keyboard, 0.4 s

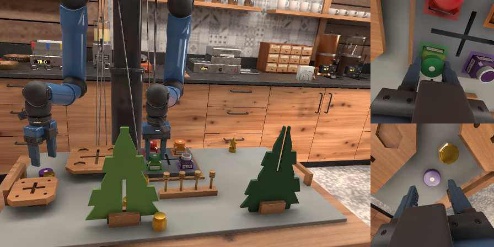R -437 462 842, 0 100 0, -30 0 -95, 62. L -73 456 902, 0 100 0, 98 0 22, 44. Base. Camera 541, 3 34 94, 100 -8 0

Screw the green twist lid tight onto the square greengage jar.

L> z14
